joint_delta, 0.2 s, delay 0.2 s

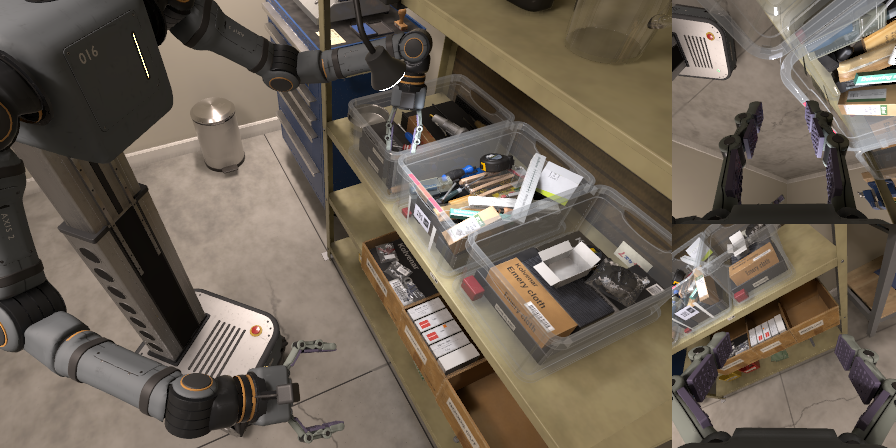R joints 7 26 87 76 -51 148, 615 -238 220, 68 57 -45, 43 -82 -39, 106. L joints 33 32 74 47 -108 -84, 553 370 251, 5 -29 -95, 99 15 0, 47. Torso joints 863. Camera 713 -482 907, -25 62 -75, 93 36 -1

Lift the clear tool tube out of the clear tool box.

R500500500501500499500 L556386469164568075500
